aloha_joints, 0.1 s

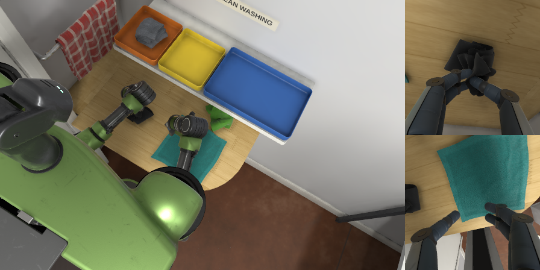R joints -16 -6 124 35 -96 127, 400 -64 148, 0 0 -100, -17 -98 0, 45, tips 0 -32 146, 12 30 147, -12 30 147. L joints -17 -2 108 -44 -111 -79, 452 188 81, 13 3 -99, -10 99 1, 0, tips 0 4 140, 12 -9 144, -12 -8 144. Torso joints 678. Base. Camera 15 -260 1284, 37 9 -93, 50 -86 11
[-0.304, -0.033, 1.885, -0.760, -1.944, -1.373, 0.00, 0.000, 0.004, 0.140, 0.012, -0.009, 0.144, -0.012, -0.008, 0.144, -0.279, -0.105, 2.169, 0.618, -1.683, 2.216, 0.35, 0.000, -0.032, 0.146, 0.012, 0.030, 0.147, -0.012, 0.030, 0.147, 0.678, 0.000, 0.000, 0.000]

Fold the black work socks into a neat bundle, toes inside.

[-0.319, -0.027, 1.862, -0.752, -1.941, -1.348, 0.00, 0.000, -0.013, 0.130, 0.012, 0.009, 0.135, -0.012, 0.009, 0.135, -0.279, -0.105, 2.170, 0.618, -1.683, 2.216, 0.35, 0.000, -0.032, 0.146, 0.012, 0.030, 0.147, -0.012, 0.030, 0.147, 0.678, 0.000, 0.000, 0.000]
